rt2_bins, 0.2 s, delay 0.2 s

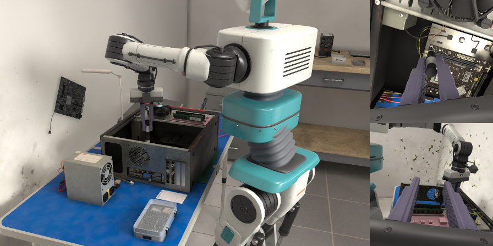R 448 -223 353, -23 97 1, 97 23 0, 42. L 494 122 157, 0 -1 -100, -66 -75 0, 17. Base. Camera -555 1032 739, 63 -68 -38, -73 -68 1

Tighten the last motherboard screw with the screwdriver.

0 128 128 128 128 128 128 171 128 129 129 127 130 210 255 128 128 128
